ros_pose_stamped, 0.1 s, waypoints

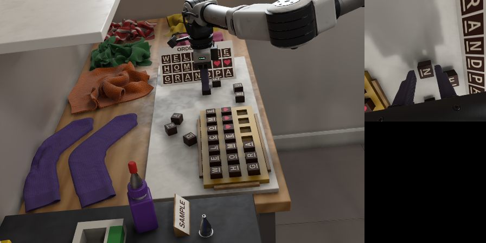R 753 -8 48, 0 0 -100, 19 -98 0, 34. Camera 485 1137 671, 25 -81 -54, -97 -22 -12
pose: {position: {x: 0.7526, y: -0.0077, z: 0.0478}, orientation: {x: -0.996, y: -0.093, z: 0.000, w: 0.002}}
gripper: {position: 0.0343}

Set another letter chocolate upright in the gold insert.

pose: {position: {x: 0.7518, y: -0.0082, z: 0.0403}, orientation: {x: -0.996, y: -0.093, z: -0.002, w: 0.004}}
